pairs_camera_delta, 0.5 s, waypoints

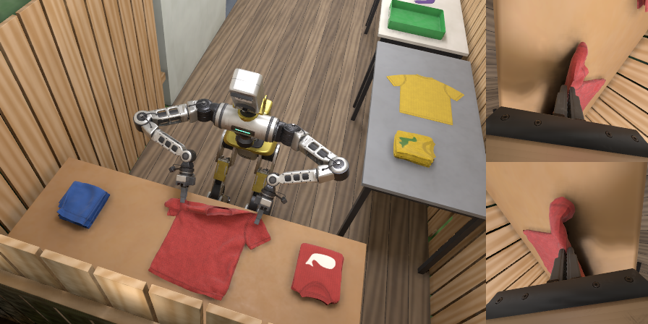R -280 178 1748, -13 99 8, 26 -5 97, 3. L 64 271 1706, -36 93 12, -2 12 -99, 3. Base. Camera 2322, 7 -63 -78

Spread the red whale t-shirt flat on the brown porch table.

R: position x=+7 y=-9 z=+36 rotation rx=+1.2 ry=+0.2 rz=-0.1 grip=-3 | L: position x=+7 y=-9 z=+36 rotation rx=+0.9 ry=+0.4 rz=-0.1 grip=+1 | base forward=+0 left=+0 turn_left=+0.0
